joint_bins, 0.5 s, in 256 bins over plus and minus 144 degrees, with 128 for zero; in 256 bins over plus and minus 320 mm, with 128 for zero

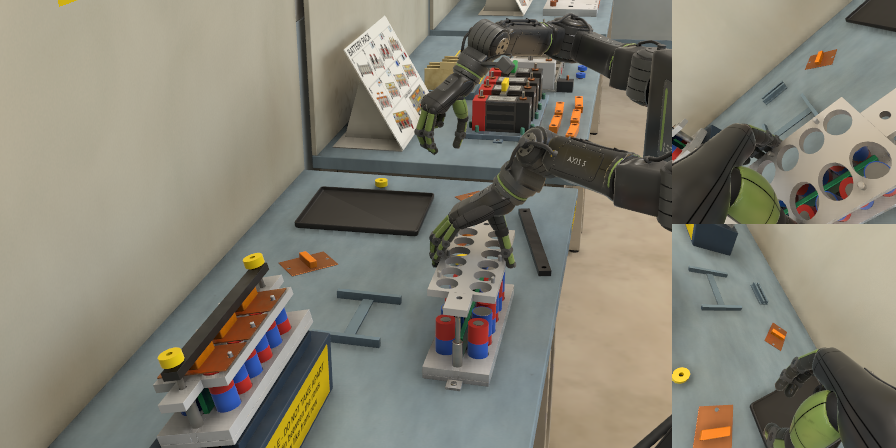R joints 95 86 -82 124 80 -68 30, 420 -339 200, -1 0 -100, 98 18 -1, 37, tips 15 20 124, 24 73 125, 7 73 125, -10 40 66, -21 39 59. L joints 97 37 -98 113 62 -62 58, 484 52 141, 0 0 -100, -89 46 0, 96, tips 15 12 123, 21 -105 124, 4 -103 126, -12 -103 122, -28 -100 105. Torso joints 427. Base. Camera 922 1377 822, -15 -90 -40, -98 18 -4

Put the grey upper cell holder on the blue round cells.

128 128 128 128 128 128 128 99 128 128 128 128 128 128 128 128 128 128 128 128 128 128 128 127 127 128 127 128 128 127 229 128 128 128 128 128 128 128 128 128 128 128 128 128 128 128 128 128 128 128
